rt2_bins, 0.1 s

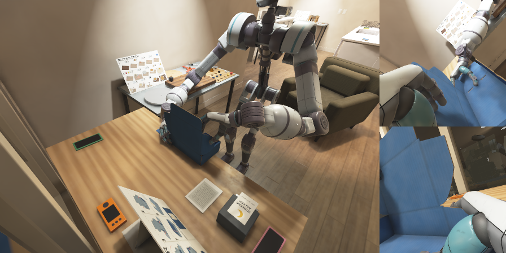R 761 -99 11, 8 86 -51, 93 13 36, 65, tips 46 21 152, 30 108 154, 6 106 154. L 769 140 200, 29 -24 -93, 3 97 -25, 51, tips 19 -22 153, 30 -93 155, 6 -93 154. Base. Camera 1297 519 751, -58 -54 -62, -70 71 4

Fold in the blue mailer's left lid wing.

0 128 128 128 128 128 128 92 128 128 128 128 128 128 128 128 128 127 125 128 123 132 141 149 128 128 128 128 128 128 128 128 128 128 128 128
